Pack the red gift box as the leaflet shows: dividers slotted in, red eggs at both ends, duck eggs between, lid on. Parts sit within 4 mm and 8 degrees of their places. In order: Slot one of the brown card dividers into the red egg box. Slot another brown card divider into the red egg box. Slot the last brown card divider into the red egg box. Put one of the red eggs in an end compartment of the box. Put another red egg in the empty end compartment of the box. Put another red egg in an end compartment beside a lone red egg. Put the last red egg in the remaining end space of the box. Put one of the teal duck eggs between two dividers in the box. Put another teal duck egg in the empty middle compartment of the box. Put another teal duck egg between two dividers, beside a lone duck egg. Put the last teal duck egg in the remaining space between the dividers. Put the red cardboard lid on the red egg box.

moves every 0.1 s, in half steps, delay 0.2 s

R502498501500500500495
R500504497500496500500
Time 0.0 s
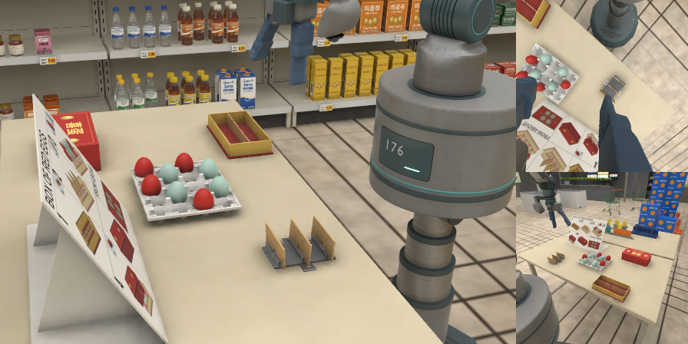C526 R520595534500600500565500424090e582486591

R501516490500490500486
R499534480500480500500
R497550470500470500489
R497560463500464500500
R498564462499462501490
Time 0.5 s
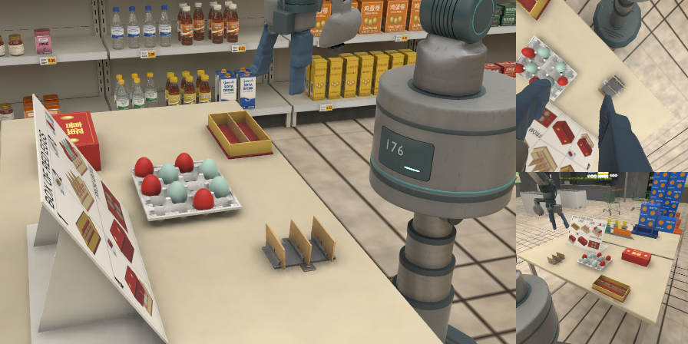C526 R519600531500600500573500431072e580488588

R498564461498462501500
R497562463498464501490
R497562463500464500500
R495562462500462500490
R495564463498462501500
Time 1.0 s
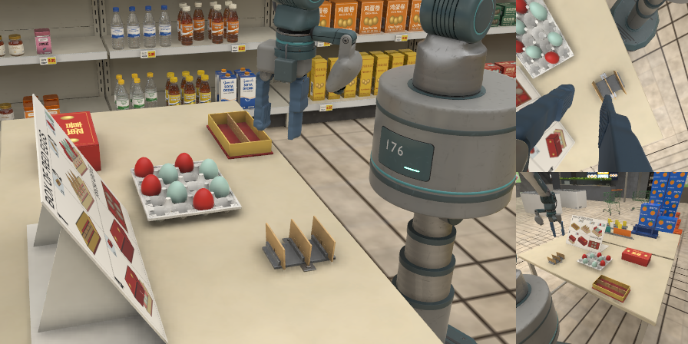C526 R518617520500600500591500458045e573495577

R496564463498462501490
R496564462498464501500
R496568460500464500491
R496570464498464500500
R496570470498462500500
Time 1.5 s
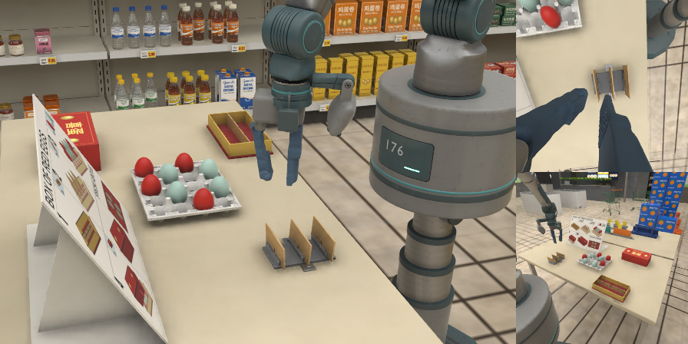C526 R517634510500600500600500491020e566506566

R498564482498462500500
R501560490500464500500
R501552496500470502500
R500540498498478502500
R501522502498486499500
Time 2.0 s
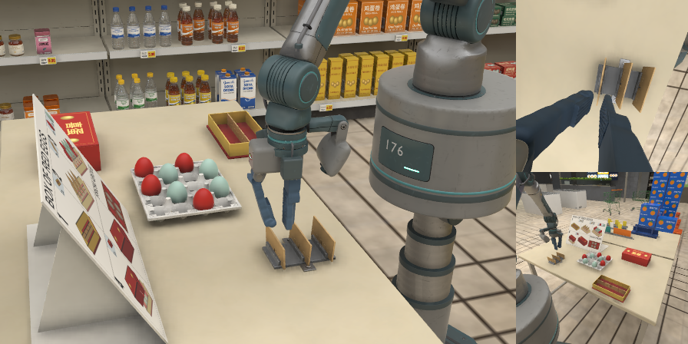C526 R516651504501600501597499523016e560518556

R501508504
hold
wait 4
R501494503
hold
hold
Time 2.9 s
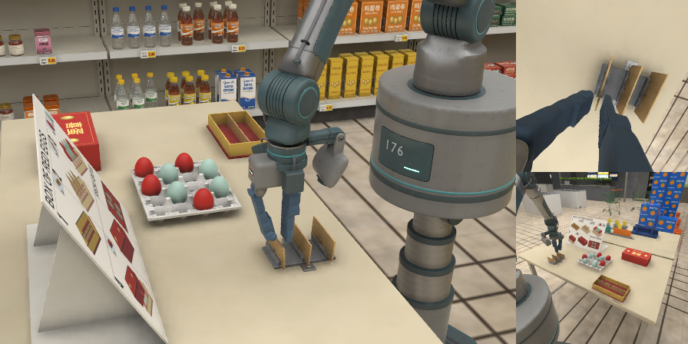C526 R516656504500600500595500531016e558522554

hold
R501516504
R501532504
R499542504
R498534499
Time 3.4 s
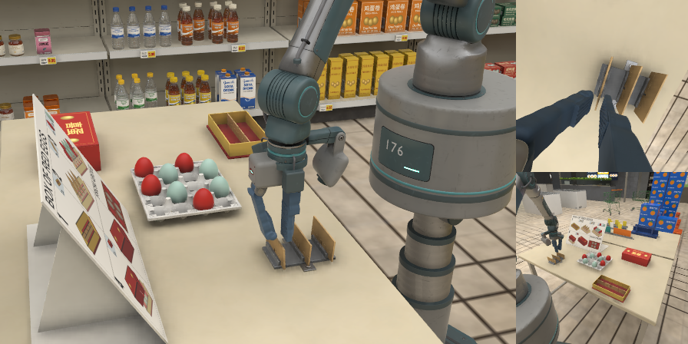C526 R516657504500600500595500531016e558522554

R499520502
hold
hold
R499496502499500502484
hold
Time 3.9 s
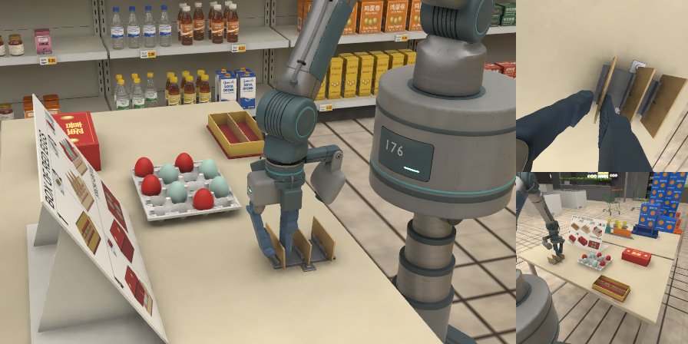C526 R515664504501600500595499531016e556527552

hold
hold
hold
hold
R501476503
R501454504500502500500
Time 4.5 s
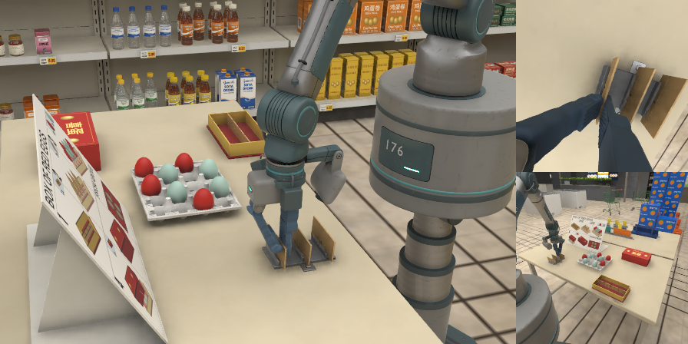C526 R515664504500600500595500531002e556527552

R498432520500508500500
R494428544500514500500
R487440569500524500500
R484460589501532498500
R479480604500536498500
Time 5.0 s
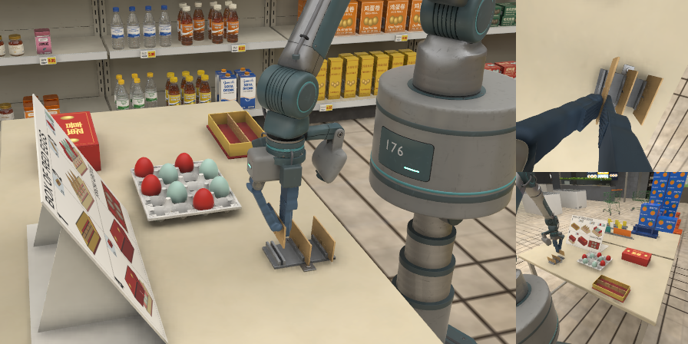C526 R515653508499600500596501526002e559518557

R478490610500534500500
R479496613502534500500
R480498613502536500500
R479498613502538500500
R478498612502538500500
